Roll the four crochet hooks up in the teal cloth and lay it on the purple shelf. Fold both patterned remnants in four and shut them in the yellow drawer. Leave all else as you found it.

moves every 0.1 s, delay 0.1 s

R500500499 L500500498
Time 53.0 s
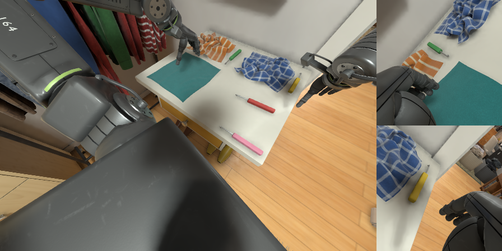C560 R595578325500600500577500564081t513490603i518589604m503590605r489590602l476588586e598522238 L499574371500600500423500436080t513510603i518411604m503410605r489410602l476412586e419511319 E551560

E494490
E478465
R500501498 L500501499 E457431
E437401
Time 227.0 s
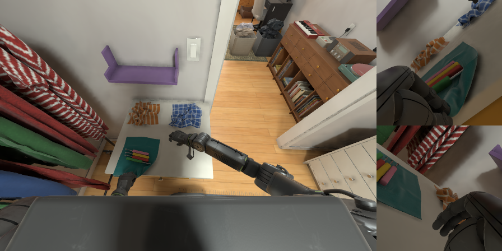C558 R482667330470594516416466543030t513518604i518561605m503561605r489561603l477562591e577619272 L432679284499594534503534406000t513468606i518459605m504459607r489462602l477460592e432603185 E500557

hold
hold
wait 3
Lt501485495i499505498m500504497r500498501l499498500
L501501498t501497498i500494501m499494499r499490501l498492501
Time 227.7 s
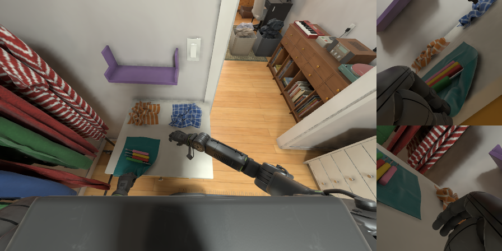C558 R482667330470594516416466543030t513518604i518561605m503561605r489561603l477562591e578619272 L432679284499594534503534406000t513468606i518459605m504459607r489462602l477460592e432603185 E500557

L501502497t500510499i500484501m500487499r500484501l498483501
L501502496t500515499i500481501m500485500r500484500l501483500
L502502496t500515499i499483499m500487499l501488499
L502502496t500508500i499491499m500491500r501491499l501492499
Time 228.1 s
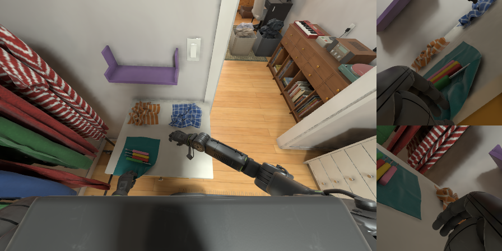C558 R482667330470594516416466543030t513518605i518561605m503561605r489561603l477562591e578619272 L432679283499594534503534406019t513477605i518445606m503446606r489446603l476443592e433603185 E500557

L501502496i500497499l501495500
Ll501497500
Lm500499500
hold
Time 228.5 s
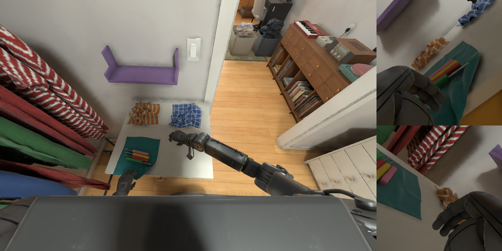C558 R482667330470594516416466543030t513518604i518561605m503561605r489561603l477562591e578619272 L432680282499594534503534406030t513482605i518439605m503439606r490439602l477437592e434603184 E500557

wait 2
L502498498t500505500i500495500m500495500r500495500l500495500
L502494498t500507500i500493500m500493500r500493500l500493500
L502488498
L501484499
L501481499
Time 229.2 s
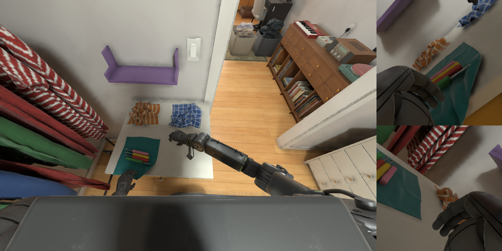C558 R482667330470594516416466543030t513518604i518561605m503561605r489561603l477562591e578619272 L432678282499594534503534406042t513488605i518433605m503433606r490433602l477431592e433602184 E500557

L501481504499501500500
L502481519494502500500
L502481536489504500500
L502482546485506500500
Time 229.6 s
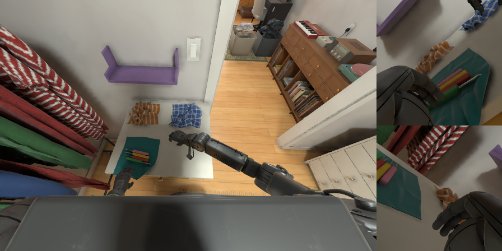C558 R482667331470594516416466543030t513518604i518561605m503561605r489561603l477562591e577619272 L431671285500595532502532405044t513489605i518432605m503432606r490432602l477430592e424598185 E500557

L502485549483507501500
L503493550483508502500
L502500550484508502500
L501504543487507502500
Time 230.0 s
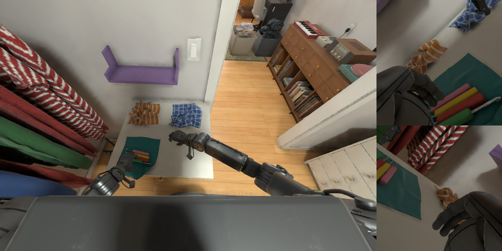C558 R482667330470594516416466543030t513518604i518561605m503561605r489561603l477562591e578619272 L433666301501599514495514401044t513489605i518432605m503432606r490432602l477430592e397598211 E500557

L501504534490506501500
L501502520
hold
hold
